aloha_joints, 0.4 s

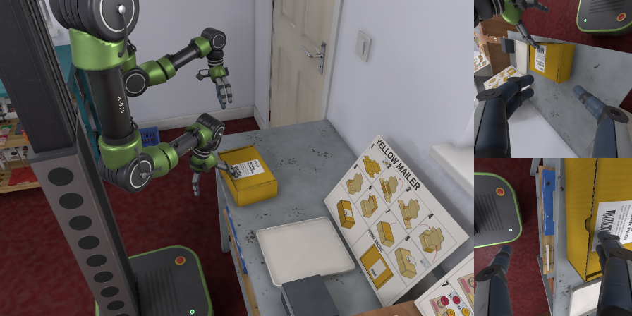R joints -40 -10 92 13 -99 38, 318 -23 63, 32 1 -95, 95 3 32, 126, tips 0 -75 145, 12 75 146, -12 76 146. L joints 19 -2 106 5 -106 -106, 433 232 221, 2 -71 -71, -1 71 -71, 60, tips 0 40 146, 12 -38 147, -12 -38 146. Torso joints 795. Base. Camera 121 -993 977, 21 74 -63, 95 -30 -3
[0.327, -0.028, 1.848, 0.087, -1.842, -1.853, 0.48, 0.000, 0.040, 0.146, 0.012, -0.038, 0.147, -0.012, -0.038, 0.146, -0.703, -0.178, 1.611, 0.232, -1.727, 0.668, 1.00, 0.000, -0.075, 0.145, 0.012, 0.075, 0.146, -0.012, 0.076, 0.146, 0.795, 0.000, 0.000, 0.000]

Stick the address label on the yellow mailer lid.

[0.327, -0.029, 1.850, 0.087, -1.843, -1.853, 0.48, 0.000, 0.040, 0.146, 0.012, -0.038, 0.147, -0.012, -0.038, 0.146, -0.782, -0.102, 1.508, 0.259, -1.688, 0.736, 1.00, 0.000, -0.074, 0.146, 0.012, 0.074, 0.147, -0.012, 0.074, 0.147, 0.796, 0.000, 0.000, 0.000]
